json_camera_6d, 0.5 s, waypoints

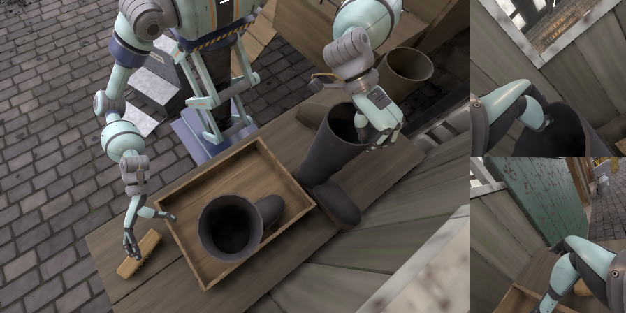R -225 235 624, 67 72 17, -68 69 -25, 96, tips 15 -22 118, 21 112 121, 4 117 119, -12 117 116. L 311 -26 504, 25 61 75, -54 -56 63, 0, tips 14 -40 123, 21 -50 125, 2 -49 124, -12 -47 122. Camera 809, 0 -40 -92
{"right": {"position": [-0.225, 0.235, 0.624], "rotation": [0.298, -0.058, -0.953, -0.676, 0.691, -0.254], "gripper": 0.096, "thumb": [0.015, -0.022, 0.118], "index": [0.021, 0.112, 0.121], "middle": [0.004, 0.117, 0.119], "ring": [-0.012, 0.117, 0.116]}, "left": {"position": [0.311, -0.026, 0.504], "rotation": [-0.805, 0.563, -0.187, -0.537, -0.558, 0.633], "gripper": 0.000, "thumb": [0.014, -0.040, 0.123], "index": [0.021, -0.050, 0.125], "middle": [0.002, -0.049, 0.124], "ring": [-0.012, -0.047, 0.122]}}

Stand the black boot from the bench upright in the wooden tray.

{"right": {"position": [-0.226, 0.233, 0.624], "rotation": [0.298, -0.060, -0.953, -0.677, 0.691, -0.255], "gripper": 0.096, "thumb": [0.015, -0.023, 0.118], "index": [0.021, 0.116, 0.119], "middle": [0.004, 0.117, 0.119], "ring": [-0.012, 0.117, 0.116]}, "left": {"position": [0.292, -0.096, 0.415], "rotation": [-0.954, 0.294, -0.052, -0.247, -0.681, 0.689], "gripper": 0.001, "thumb": [0.022, -0.078, 0.100], "index": [0.018, -0.026, 0.112], "middle": [0.005, -0.039, 0.118], "ring": [-0.012, -0.047, 0.122]}}
